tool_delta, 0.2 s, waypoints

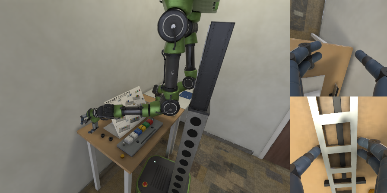R 181 744 1222, 0 100 -1, -57 -1 -82, 68, tips 0 -43 145, 12 42 146, -12 42 146. L -346 606 697, -50 87 7, -79 -48 37, 62, tips 0 40 145, 12 -39 146, -12 -39 147. Base. Camera 1568, 3 46 89, 100 -6 0

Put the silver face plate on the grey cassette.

R500500500500500500480t500508500i500494500m500494500 L500500500500500500501t500500500i500499500m500499500 B500500500
